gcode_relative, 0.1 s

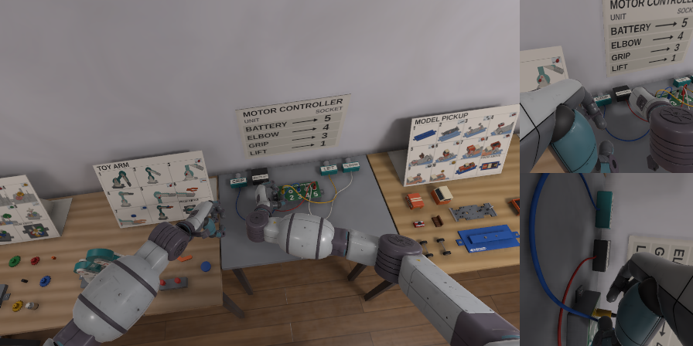R 754 88 54, 41 -77 -50, 90 42 9, 15, tips 25 32 134, 26 81 135, 8 55 93. L 591 315 180, -1 -46 -89, -100 1 0, 10, tips 24 -36 133, 26 -80 135, 9 -54 93. Base. Camera 186 162 1077, 55 0 -83, -12 -99 -8

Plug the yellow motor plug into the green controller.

T1 G91 G1 X-4.3 Y8.2 Z10.7 A1.4 B0.2 C-0.5 S13.7
T1 M100 (thumb) 0.0 1.9 -0.2
T2 G91 G1 X0.0 Y0.0 Z0.0 A0.0 B0.0 C0.0 S10.7
